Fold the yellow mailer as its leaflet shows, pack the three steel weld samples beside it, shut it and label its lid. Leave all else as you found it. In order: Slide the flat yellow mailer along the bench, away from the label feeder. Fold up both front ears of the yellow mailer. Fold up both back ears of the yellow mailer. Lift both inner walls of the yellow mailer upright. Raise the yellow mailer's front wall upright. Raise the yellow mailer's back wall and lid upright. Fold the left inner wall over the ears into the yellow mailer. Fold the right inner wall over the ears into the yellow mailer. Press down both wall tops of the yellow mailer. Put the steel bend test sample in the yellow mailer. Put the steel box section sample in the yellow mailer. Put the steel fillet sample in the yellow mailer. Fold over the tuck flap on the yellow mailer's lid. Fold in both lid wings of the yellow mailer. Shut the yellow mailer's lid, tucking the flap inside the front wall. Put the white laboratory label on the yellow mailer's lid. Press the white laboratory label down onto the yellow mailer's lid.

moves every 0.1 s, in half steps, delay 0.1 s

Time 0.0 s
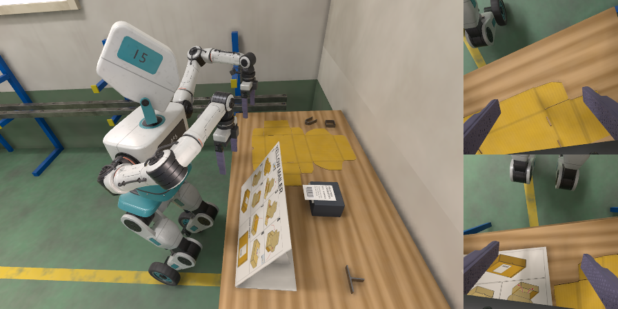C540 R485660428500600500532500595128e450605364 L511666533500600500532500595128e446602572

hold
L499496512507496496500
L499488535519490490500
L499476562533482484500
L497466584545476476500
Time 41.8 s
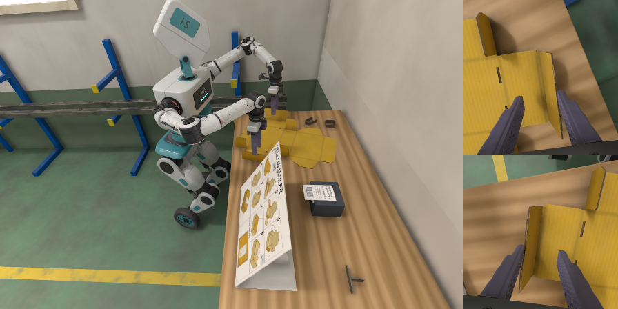C540 R516686474500600496536504593051e455626435 L550687563503600503536496593052e519611628

R501542511511500499460 L496544493490500506460
R506538518513498499460
R507548520514498501471 L491544479489502510462
hold
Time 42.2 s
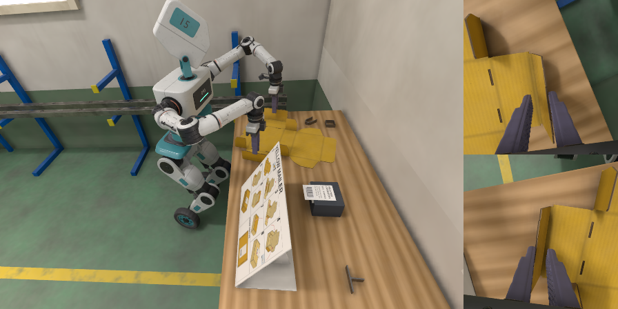C540 R516686472501600495536504593013e454626434 L550690565502600504536496593015e519612629

R502506492498500501512 L504492501502500499500
hold
hold
R500510498 L500498500
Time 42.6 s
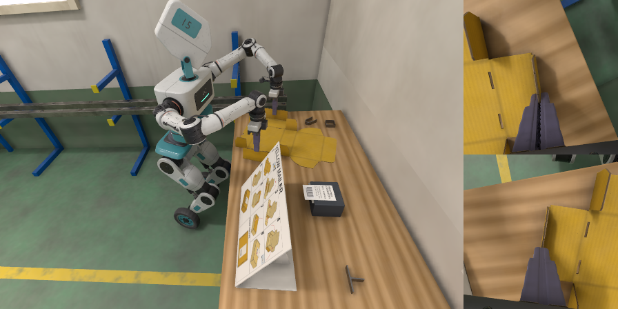C540 R516685473499600496536504593000e454625435 L551692564502600504536495593002e519613629

hold
R500508498
R500506498
R500504498
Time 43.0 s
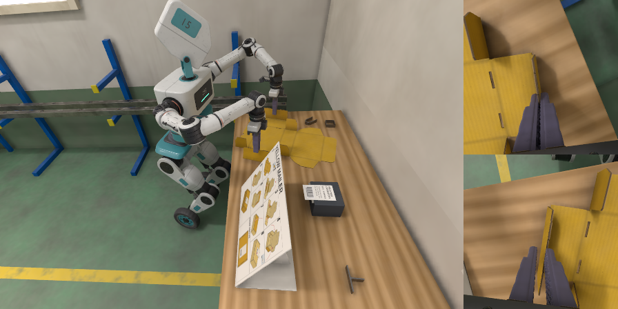C540 R516685473500600496536503593013e454625435 L550691565502600504536496593001e519613630

R500502498
R500494500504500499500
R500486502508500500540
R498482500506500500540
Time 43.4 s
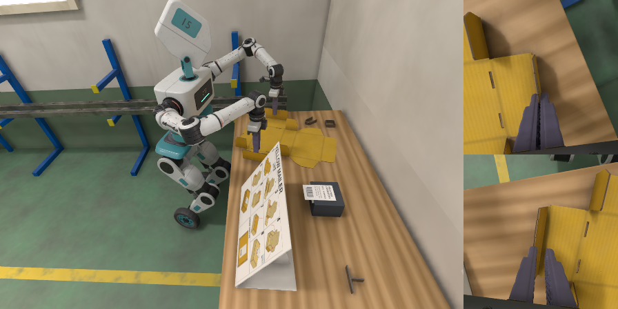C540 R516684473500600498536502593013e454625434 L551691564502600504536496593001e519613630

R497484495502500499540
R496490491500500500540
R496498491500500500540
R500500494500500500540
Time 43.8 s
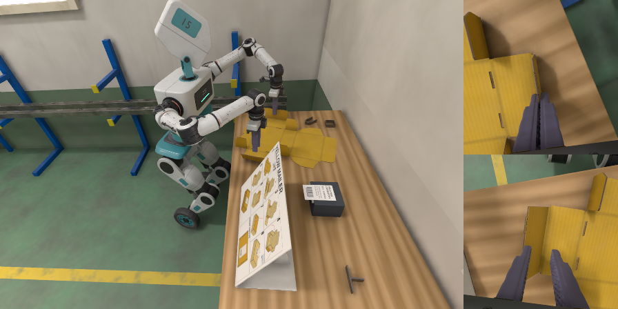C540 R516681472500600500536500593041e452625433 L551691564502600504536496593001e519613629

hold
R500502500
hold
hold
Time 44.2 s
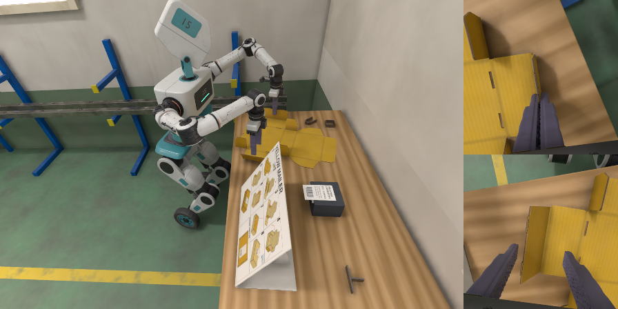C540 R516681471500600500536500593070e452625433 L551691564502600504536496593001e519613629

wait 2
R497510495
R496524493
R497540495500502502500
R500548500
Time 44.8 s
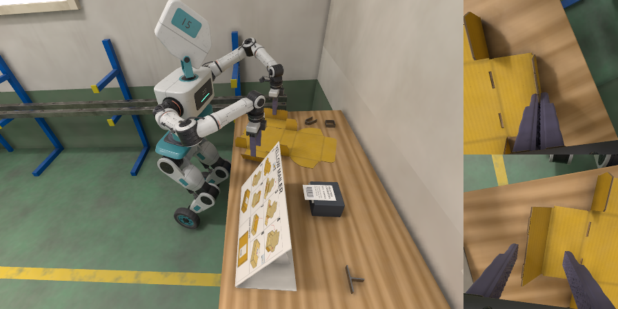C540 R515683470500600500536500593070e451626432 L551692564502600504536496593001e519613629

R502542507500500500500
R503530511
R506516518
R508506518
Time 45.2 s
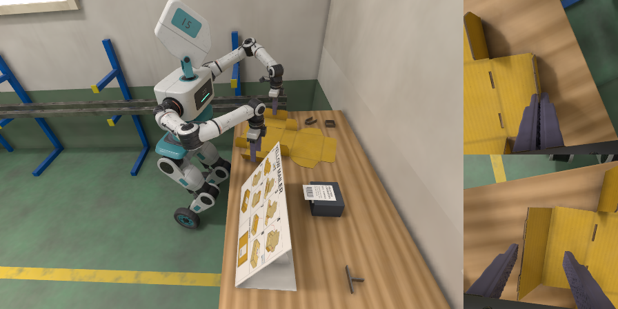C540 R516692471500600500536500593070e452630432 L551692564502600504536496593001e519613629

R505500512
hold
hold
R500500500500500500460
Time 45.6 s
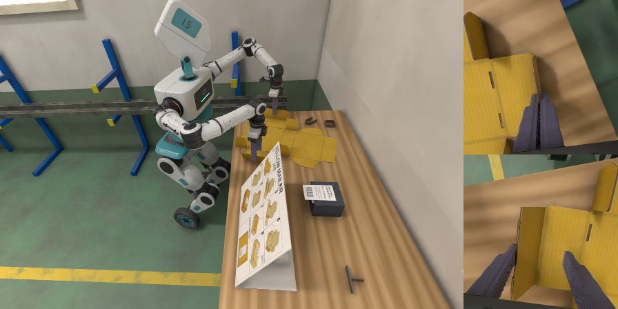C540 R516693474500600500536500593070e454630433 L551692564502600504536496593001e519613629

R500500500500500500460
R500500500500500500460
hold
R500500500500500500460
R500502500500500500460
R500502500500500500471
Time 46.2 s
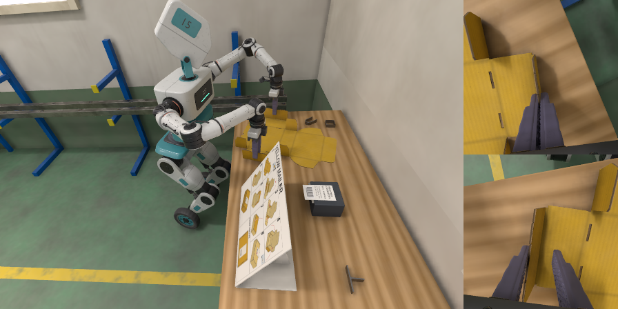C540 R516693474500600500536500593029e454630433 L551692564502600504536496593001e519613629

hold
hold
hold
R504482507493500502500 L500486492502500500500
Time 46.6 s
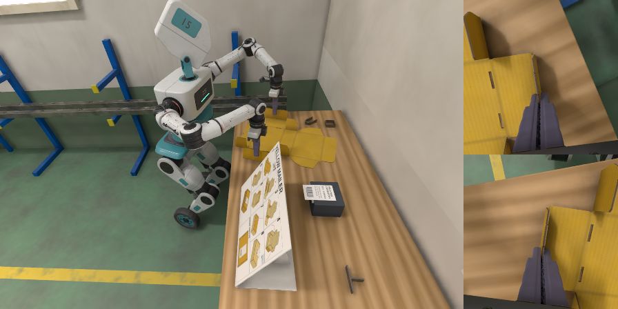C540 R516693474499600500536501593001e454630433 L551692565502600504536495593001e519613629

R507464514486500505500 L502472484504500499500
R509452523486500505500 L498460477507500498500
R511452530491500502500 L491454471509498496500
R515452539494500500500 L485452461507498498500
